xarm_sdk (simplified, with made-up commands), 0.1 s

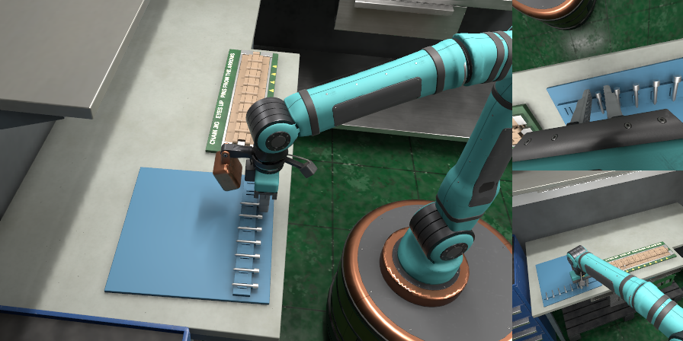R 585 107 33, 0 0 -100, 11 99 0, 23. Camera 684 813 896, -7 -68 -73, -100 6 5
arm.set_servo_cartesian([584.5, 107.1, 33.3, 179.9, 0.1, 173.5])
arm.set_gripper_position(181)

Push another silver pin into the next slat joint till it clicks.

arm.set_servo_cartesian([584.4, 107.5, 26.9, 179.9, 0.1, 173.4])
